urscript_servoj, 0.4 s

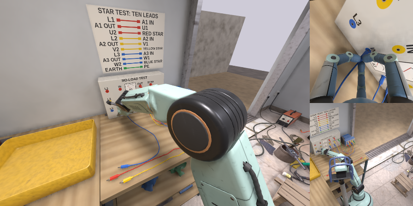R joints -15 16 85 -36 22 101, 701 126 915, 75 1 -67, 34 -87 37, 7, tips 0 -11 134, 10 6 134, -10 6 135. Torso joints 40. Base. Head -24 30. Camera 100 173 1307, 79 -35 -51, -41 -91 0
servoj([-0.2603, 0.2713, 1.4850, -0.6340, 0.3841, 1.7686])
rq_move(243)
set_thumb([0.000, -0.011, 0.134])
set_index([0.010, 0.006, 0.134])
set_middle([-0.010, 0.006, 0.135])
set_torso([0.040])
set_base([0.000, 0.000, 0.0000])
set_head([-0.4203, 0.5321])

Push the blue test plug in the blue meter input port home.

servoj([-0.2607, 0.2755, 1.4806, -0.6340, 0.3847, 1.7687])
rq_move(255)
set_thumb([0.000, 0.000, 0.126])
set_index([-0.004, -0.002, 0.123])
set_middle([0.006, -0.003, 0.121])
set_base([0.000, 0.000, -0.0001])
set_head([-0.4187, 0.5325])
